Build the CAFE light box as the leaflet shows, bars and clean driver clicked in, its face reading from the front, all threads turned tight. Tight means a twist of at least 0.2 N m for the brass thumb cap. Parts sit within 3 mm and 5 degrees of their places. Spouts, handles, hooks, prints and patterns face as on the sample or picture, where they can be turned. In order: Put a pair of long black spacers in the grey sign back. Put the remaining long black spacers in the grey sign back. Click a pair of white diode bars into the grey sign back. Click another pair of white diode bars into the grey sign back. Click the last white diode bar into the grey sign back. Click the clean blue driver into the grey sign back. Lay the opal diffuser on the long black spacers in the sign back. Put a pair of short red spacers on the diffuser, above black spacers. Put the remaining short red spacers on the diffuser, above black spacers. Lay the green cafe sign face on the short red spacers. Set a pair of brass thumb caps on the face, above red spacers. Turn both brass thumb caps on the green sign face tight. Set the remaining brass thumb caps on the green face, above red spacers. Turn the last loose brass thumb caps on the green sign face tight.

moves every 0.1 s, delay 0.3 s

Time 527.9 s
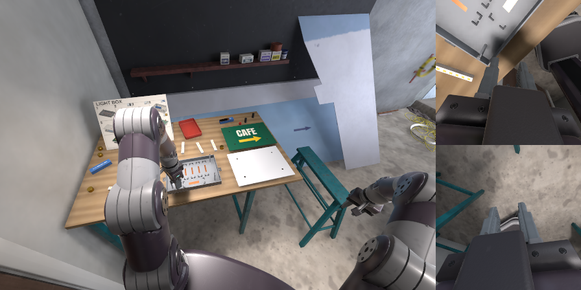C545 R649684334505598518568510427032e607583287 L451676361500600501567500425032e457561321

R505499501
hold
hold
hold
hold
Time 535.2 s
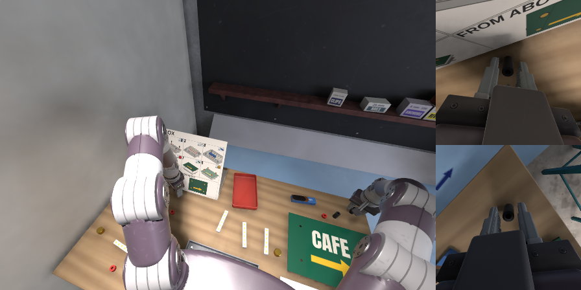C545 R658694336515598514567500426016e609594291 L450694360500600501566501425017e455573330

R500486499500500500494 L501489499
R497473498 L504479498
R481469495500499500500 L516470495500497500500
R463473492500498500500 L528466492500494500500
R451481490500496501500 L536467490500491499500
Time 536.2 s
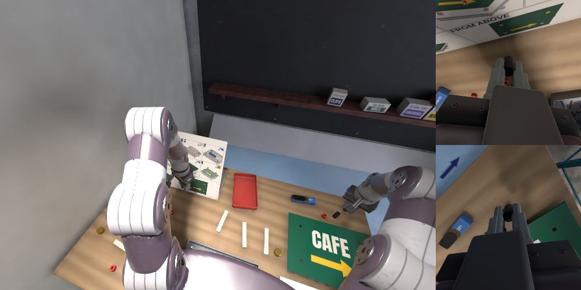C545 R636680332515598514571500430016e595571288 L467675357499600502576502436016e467557317

R442494489500489501500 L541471509500485499500
R442494489500490501500 L541471512500486499500
R442494489500490501500 L540471514500488499500
R442493489500490501500 L538473515500491499500
R442493489500489501500 L530478513500495499500
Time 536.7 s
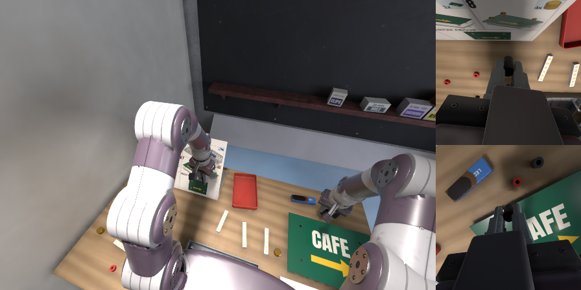C545 R607677327512598516583499444016e579561285 L489659359499600501590501457016e477552311

R442494489500490501500 L521485509500498499500
R441494489500490501500 L511492504
R441494489500491501500
R441494488500493501500
R443495488500495501500 L499499499
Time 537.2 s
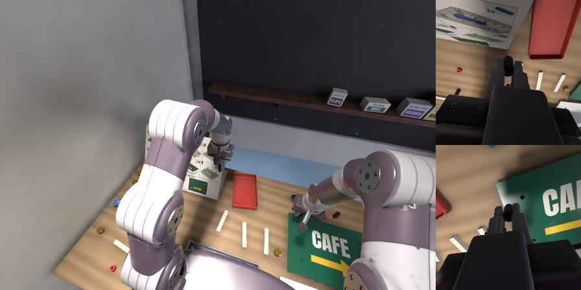C545 R581673322509598518591500458016e566555281 L504649365500600501595500467016e482552311

R453496491500497501500
R466498493499498501500
R482499496
hold
R499500499
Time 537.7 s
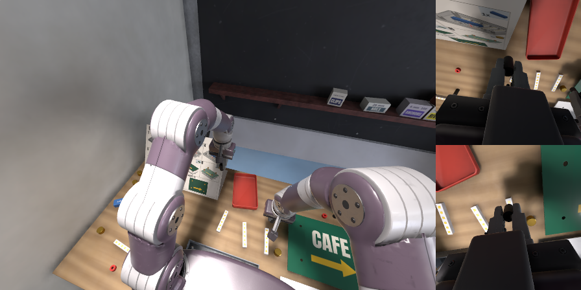C545 R551670318507598519595500468016e550553272 L505648366500600501595500468016e483552312

hold
hold
hold
B497500500
B489501500
B478502500
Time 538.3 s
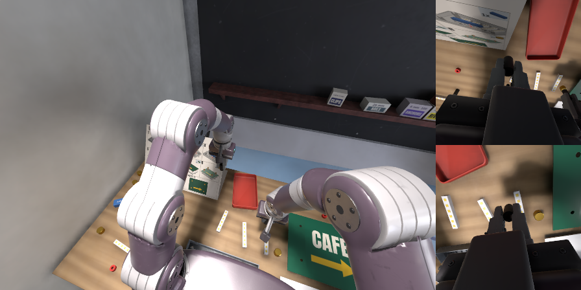C545 R548670317506598519595500469016e549553273 L505648366500600501595500468016e483552312

L499497496 B466502501
B455502501
B446503501
B439504501
B435504501
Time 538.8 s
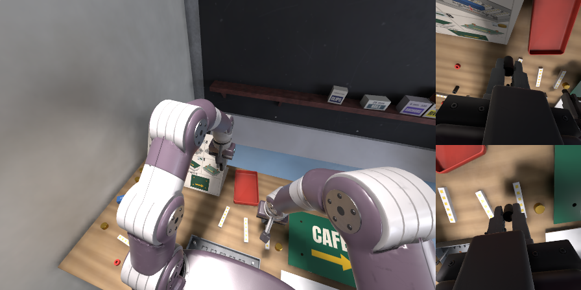C545 R548670316506598518595500469016e548553268 L504648365500600501595500468016e481552307

B433504501
B433504501
B435504502
B440504501
B447503501
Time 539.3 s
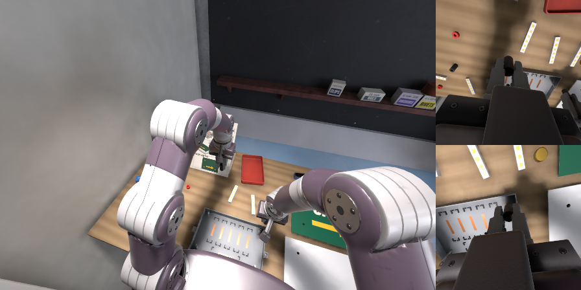C545 R548670317506598519595500469016e548553269 L505648366500600501595500468016e481552308

B455503501
B465502501
B477501500
B489500500
hold
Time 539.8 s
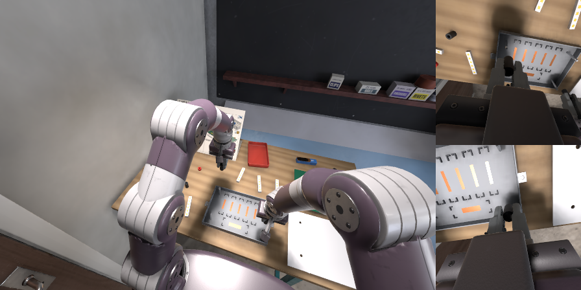C545 R548670317506598519595500469016e549553272 L505648366501600501595500468016e482553311

hold
hold
hold
hold
hold
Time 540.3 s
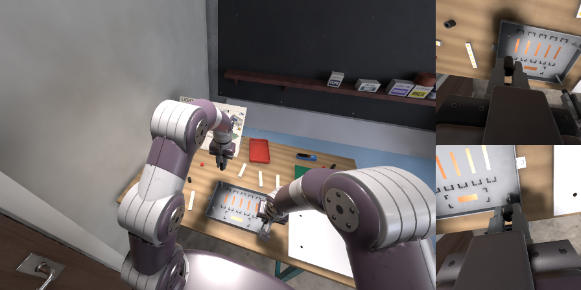C545 R548670317506598518595500469016e549553272 L505648366500600501595500468016e482553311

hold
hold
R501500502 L500512500
R501500504 L500526500
L500540501
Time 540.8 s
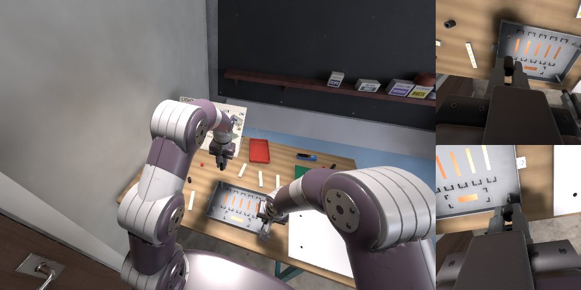C545 R548670317506598519595500469016e549553273 L505648366500600501595500468016e483553312

L500545502
R500499499 L500539501
R500499499 L500527500
L500513500
L500504499
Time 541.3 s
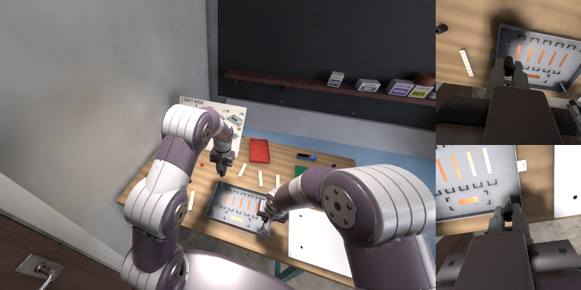C545 R549671318506598519595500469016e549553273 L505665367500600500595500468016e486561320

hold
hold
hold
hold
R499508499 L500507500
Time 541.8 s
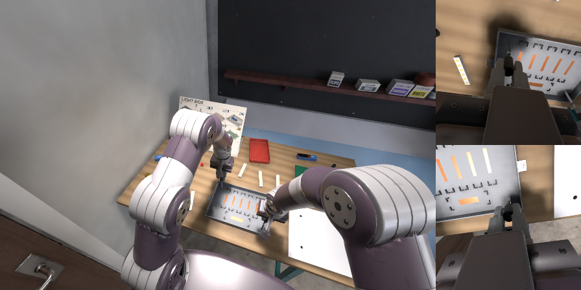C545 R549670318506598519595500469016e549553274 L505671367500600501595500468016e487563322

R499515499 L501513500
R500514500 L501513500
R500507500 L500507499
R500503499 L500503499
R500502498 L500502498
R500503498 L500503499
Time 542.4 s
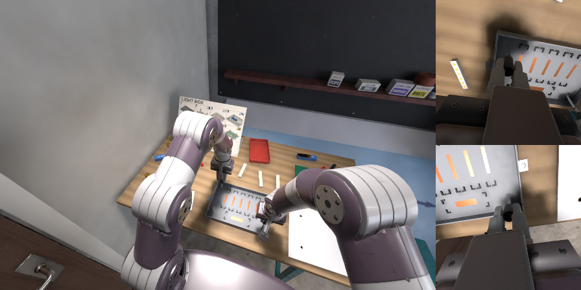C545 R548676318506598518595500469016e549557276 L505676367500600501595500468016e487566323

R500504499 L500504499
hold
R500501499 L500501499
hold
hold
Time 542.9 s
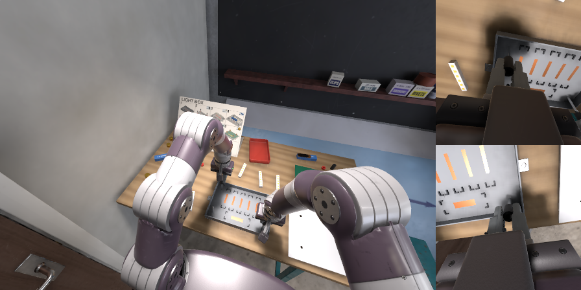C545 R548678318506598519595500469016e549559277 L505677367500600501595500468016e488568324

R500513499 L500512499
R500526499 L500525499
R500531499 L500531500
R500528499 L500528500
R500521498 L500521499
R500512499 L500512499
